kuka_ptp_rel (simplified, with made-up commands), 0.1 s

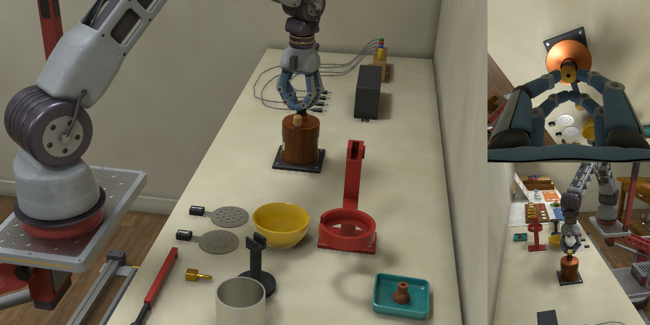R joints -51 40 83 0 57 67, 670 498 987, -1 0 -100, 96 -28 -1, 18, tips 18 -17 146, 18 17 146, -18 5 142, -18 -5 142. Torso joints 435. Camera 855 -997 1619, -19 86 -47, 98 21 0

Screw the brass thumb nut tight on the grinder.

PTP_REL {A1 -0.34, A2 0.00, A3 0.00, A4 0.09, A5 -0.08, A6 12.43}
GRIP(3.6)
